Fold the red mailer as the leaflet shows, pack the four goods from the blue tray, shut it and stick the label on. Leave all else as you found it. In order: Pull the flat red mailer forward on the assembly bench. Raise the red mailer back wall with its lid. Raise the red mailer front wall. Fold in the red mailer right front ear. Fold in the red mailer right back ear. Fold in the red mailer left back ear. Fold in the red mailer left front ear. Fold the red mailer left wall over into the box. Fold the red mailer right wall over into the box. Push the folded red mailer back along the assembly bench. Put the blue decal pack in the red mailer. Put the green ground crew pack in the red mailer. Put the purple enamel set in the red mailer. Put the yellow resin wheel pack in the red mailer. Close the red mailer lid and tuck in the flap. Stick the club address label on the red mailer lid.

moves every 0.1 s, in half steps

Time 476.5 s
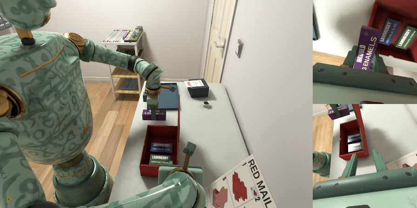C537 R516626343508562578600500490040e440600289 L496642419500600501493501400039e469605486

L538520403498504499500e516520398
L537520407498504499500e510518399
L530518423500504500500e503514415
L523514444
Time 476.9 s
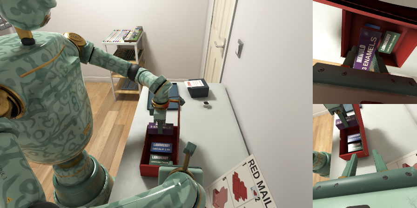C537 R516626343508562578600500490040e440600289 L503646401499600501490501400039e472608466

L513508471
L505502491
hold
L499500502499500498500
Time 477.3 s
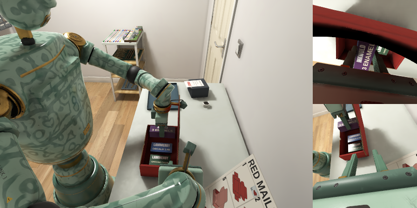C537 R516626343508562578600500490040e440600289 L504646399500600500490500400039e472608461

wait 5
L499498502
hold
hold
hold
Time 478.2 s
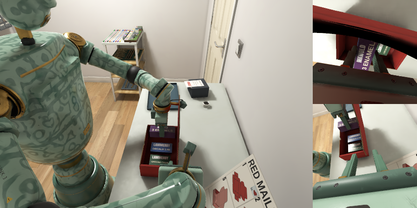C537 R516626343508561578600500490040e440600289 L504646399500600500490500400039e472609462

L501532498
L502566499
L501582498
L500576500
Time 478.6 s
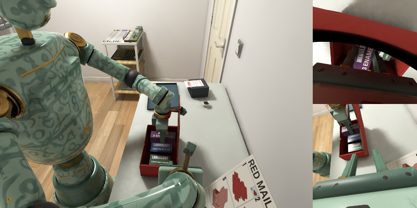C537 R516626343508562578600500490040e440600289 L505657399500600500490500400039e468615460

L498562499
L498544499500500500515
L498522499
hold
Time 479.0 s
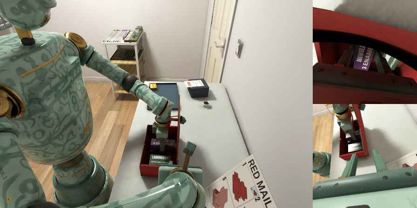C537 R516626343508562578600500490040e440600289 L505667399500600500490500400054e465619459

hold
L499500502
hold
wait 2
L496464501
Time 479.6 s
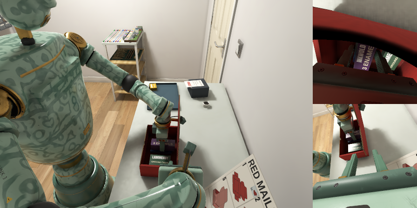C537 R516626343508561578600500490040e440600289 L505667399500600500490500400054e465619459

L491428501e515480511
L488402507
L484400518500500500503
L486428554500498500500
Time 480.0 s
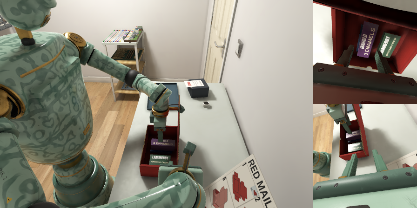C537 R516626343508561579600500490040e440600289 L502650400501600500490500400057e470612463

L487468590499496502500
L489494612499494502500e482500601
L491504619501494502505e469506601
L491506619502494501500e461506599
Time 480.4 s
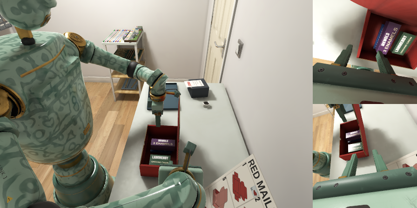C537 R516626343508561578600500490040e440600289 L500647421500600500494500400062e467611483

L490508616502494501503e456502595
L490508616e451500592
L491508619499494502500e446496588
L492508617499494502500e443494583
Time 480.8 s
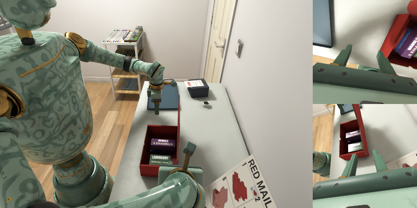C537 R516626343508561579600500490040e440600289 L498648445500600499497499400065e457611502

L492508617502494501505e439490576
L490508616502494501500e437488571
L490508614502494501503
L490508614502494501500
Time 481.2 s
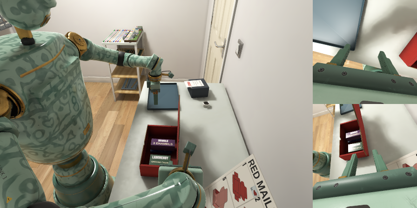C537 R516626343508561578600500490040e440600289 L497650469500600500502500400073e444609517

L492508615500494500500
L490508614500494500500e439474548
L490508616502494501505e443472541
L490508614502496501500e449468537
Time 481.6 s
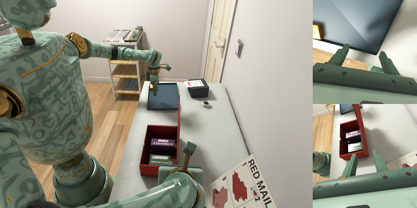C537 R516626343508561579600500490040e440600289 L495652493500600500506500400078e431603528

L491508612500496500503e452464533
L491508612500494500500
L490508614502494501500
L491508610502494501500
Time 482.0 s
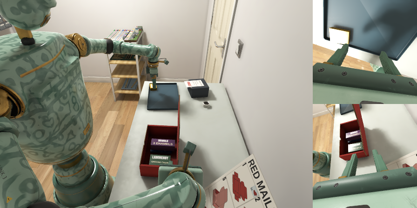C537 R516626343508561578600500490040e440600289 L493654516500600499509499400081e423595534

L491506604501494498503
L494504575e485488508
L495502544502498501500
L497502518
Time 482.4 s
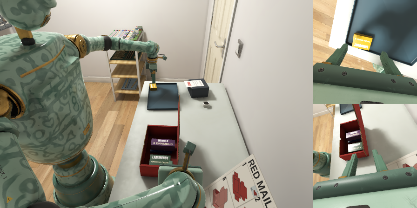C537 R516626343508562578600500490040e440600289 L492655533500600499512499401084e420592536

hold
hold
hold
hold
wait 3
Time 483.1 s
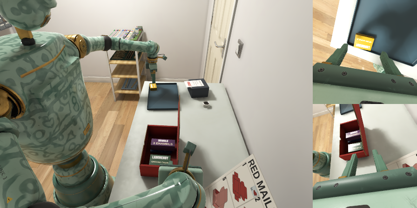C537 R516626343508562578600500490040e440600289 L492655533500600500513500401084e420592536

L500522500
L499544502500502500500
L499558504
L498556506
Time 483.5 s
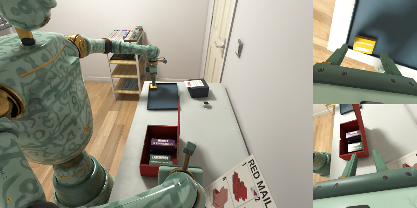C537 R516626343508562578600500490040e440600289 L492663534499600500512500401084e420597534

L499546502
L498536499
L498520499
hold
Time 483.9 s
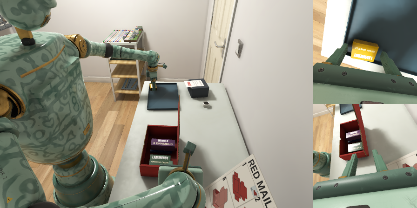C537 R516626343508562578600500490040e440600289 L492670534499600500512500401084e421602532

hold
L500498500500500500497
hold
L500500500500500500497
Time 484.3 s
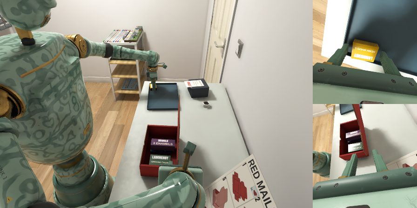C537 R516626343508562578600500490040e440600289 L492670534500600500512500401081e421602532

hold
L500500500500500500497
hold
L498498499500500500497
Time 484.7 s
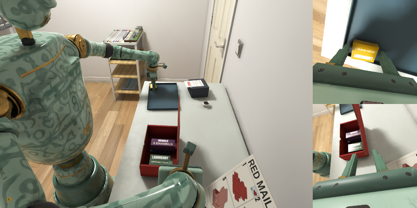C537 R516626343508562578600500490040e440600289 L492671534499600500512500401075e421602532

hold
L500498500501500498497
L500500500
L500500500500500500497
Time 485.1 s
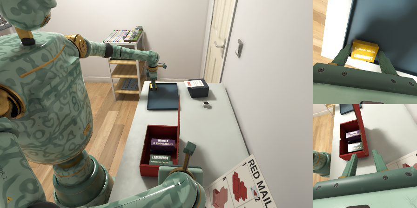C537 R516626343508562578600500490040e440600289 L492670534500600500512500401069e420602532

hold
L498498499500500500497
hold
L500498500500500500497
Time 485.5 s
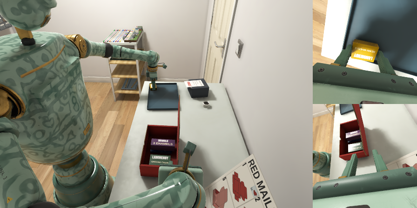C537 R516626343508562578600500490040e440600289 L492670534500600500512500401063e420602532

L500500500
L500500500500500500497
hold
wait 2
L498464499
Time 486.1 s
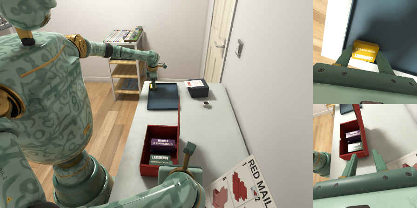C537 R516626343508562578600500490040e440600289 L492670534500600500512500401059e421602532

L499428498
L501410482500502500500
L503416457
L503438428500502500500
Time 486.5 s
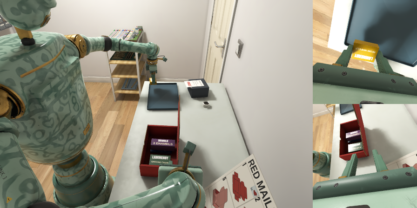C537 R516626343508561578600500490040e440600289 L492655530500600500511500401059e420591536

L505462401500504500500e517510493
L507476387498506499500
L508480383498506501500
L506484383
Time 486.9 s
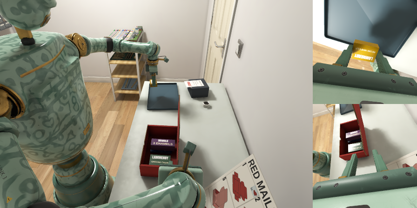C537 R516626343508562578600500490040e440600289 L493648508500600500508500400059e425595533

L505486387500504500500
L505490387500506500500
L507494387e556540454
L508496385498504499500e559540449
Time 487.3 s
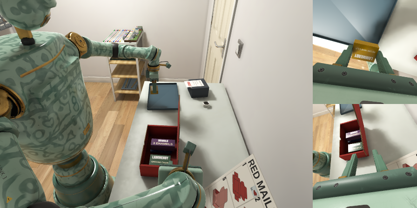C537 R516626343508562578600500490040e440600289 L495647484500600501505501400059e436602526

L506498385498504499500e561532445
L505500387500506500500e562526441
L506498385e564520434
L506498385498504499500e561518429
